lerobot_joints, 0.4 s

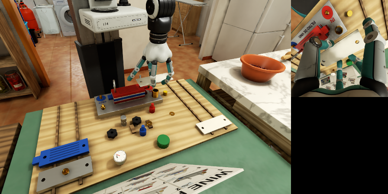R joints 3 30 116 1 33 10, 532 -24 163, 1 0 -100, 97 -24 1, 56, tips 0 -36 146, 90 -29 145, 20 29 146, -21 29 146, -99 -32 141. Torso joints 754. Base. Camera 914 -370 481, -61 48 -63, 60 80 3
{"j1.pos": 3.2, "j2.pos": 29.9, "j3.pos": 116.0, "j4.pos": 0.6, "j5.pos": 33.4, "j6.pos": 10.4, "grip.pos": 35, "thumb_x.pos": 0.0, "thumb_y.pos": -36.4, "thumb_z.pos": 146.2, "index_x.pos": 89.7, "index_y.pos": -29.4, "index_z.pos": 145.0, "middle_x.pos": 20.2, "middle_y.pos": 29.3, "middle_z.pos": 145.8, "ring_x.pos": -20.6, "ring_y.pos": 29.0, "ring_z.pos": 146.1, "little_x.pos": -98.8, "little_y.pos": -32.3, "little_z.pos": 140.7, "t1.pos": 754.3, "forward.pos": 0.0, "left.pos": 0.0, "turn_left.pos": 0.0}

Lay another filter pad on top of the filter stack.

{"j1.pos": 12.5, "j2.pos": 21.5, "j3.pos": 126.9, "j4.pos": 0.2, "j5.pos": 31.3, "j6.pos": 1.4, "grip.pos": 26, "thumb_x.pos": 0.0, "thumb_y.pos": -27.3, "thumb_z.pos": 143.1, "index_x.pos": 89.6, "index_y.pos": -29.4, "index_z.pos": 145.1, "middle_x.pos": 19.2, "middle_y.pos": 22.3, "middle_z.pos": 143.8, "ring_x.pos": -18.2, "ring_y.pos": 22.2, "ring_z.pos": 144.1, "little_x.pos": -100.2, "little_y.pos": -32.9, "little_z.pos": 140.1, "t1.pos": 754.2, "forward.pos": 0.0, "left.pos": 0.0, "turn_left.pos": 0.0}
